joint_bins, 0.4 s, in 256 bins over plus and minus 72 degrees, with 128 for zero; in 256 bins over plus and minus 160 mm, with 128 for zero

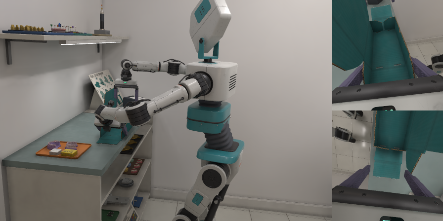R joints 93 8 -89 49 -91 93 -66, 602 -91 111, 2 -4 -100, 96 29 0, 116. L joints 55 58 -71 90 -61 47 -66, 523 165 21, 22 -75 -62, -96 -28 -1, 120. Torso joints 363. Base. Camera -356 1538 547, 38 -90 -24, -92 -40 4

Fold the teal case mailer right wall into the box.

128 128 128 127 129 128 126 254 128 128 128 128 128 128 128 235 128 128 128 128
